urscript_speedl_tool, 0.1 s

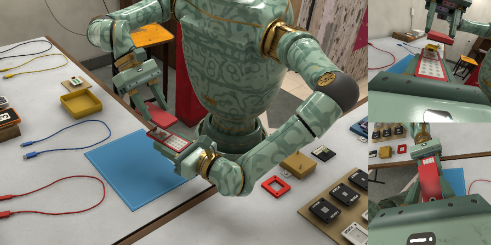R -55 539 764, 49 75 -45, -68 0 -73, 47. L -29 606 730, -78 0 63, 63 -2 78, 48. Base. Camera 717, 2 60 80, 100 -3 0

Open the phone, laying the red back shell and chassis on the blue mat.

speedl(in_tool([-0.177, -0.012, -0.109, -0.22, 0.01, 0.22]), a=5) # right
rq_move(169) # right
speedl(in_tool([0.000, 0.000, 0.000, 0.00, 0.00, 0.00]), a=5) # left
rq_move(168) # left
set_base([0.000, 0.000, 0.00])
